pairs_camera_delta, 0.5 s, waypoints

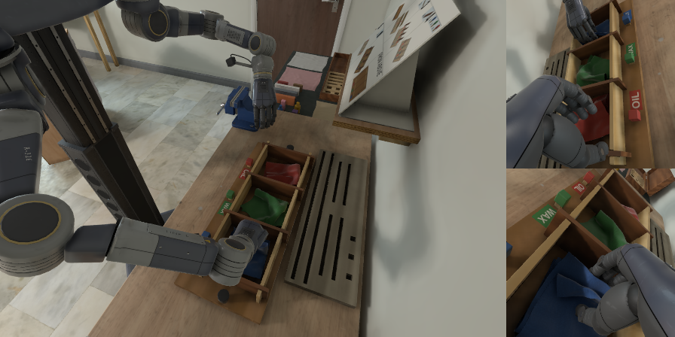R -22 217 703, 1 63 78, 32 -74 59, 24, tips 15 28 124, 21 67 125, 4 67 125, -12 67 121, -27 69 110. L 17 -166 860, -1 67 74, -5 -74 67, 40, tips 15 -19 124, 21 -74 125, 4 -75 125, -13 -75 122, -28 -77 109. Base. Camera 720, 1 -68 -74

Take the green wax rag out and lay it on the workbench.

R: position x=+1 y=-18 z=-18 rotation rx=+0.1 ry=+0.1 rz=-0.1 grip=+10 thumb thumb_x=+0 thumb_y=-6 thumb_z=+0 index index_x=+0 index_y=+5 index_z=+0 middle middle_x=+0 middle_y=+5 middle_z=+0 ring ring_x=+0 ring_y=+5 ring_z=+0 little little_x=+0 little_y=+6 little_z=+0 | L: grip=+1 thumb thumb_x=+0 thumb_y=+0 thumb_z=-1 index index_x=+0 index_y=+0 index_z=+0 middle middle_x=+0 middle_y=+0 middle_z=+0 ring ring_x=+0 ring_y=+0 ring_z=+0 little little_x=+0 little_y=-1 little_z=+0 | base forward=+0 left=+0 turn_left=+0.0
